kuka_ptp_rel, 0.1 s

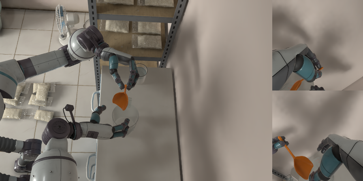R joints 152 39 -98 139 -134 76 -14, 626 63 1121, 43 74 -52, 85 -53 -5, 89, tips 22 3 153, 29 113 155, 5 113 154. L joints 79 40 -4 128 71 -67 90, 666 142 1244, 15 -97 -17, -99 -14 -5, 5, tips 22 -44 153, 30 -70 154, 6 -70 155. Torso joints 305. Camera 626 -361 2154, 8 46 -88, 100 -1 8

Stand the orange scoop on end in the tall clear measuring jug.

R: PTP_REL {A1 -0.32, A2 2.05, A3 1.18, A4 0.11, A5 3.32, A6 0.48, A7 -3.86}
R: GRIP(89.8)
L: PTP_REL {A1 0.27, A2 -0.09, A3 -0.75, A4 0.58, A5 -0.12, A6 0.53, A7 -2.33}
L: GRIP(0.0)
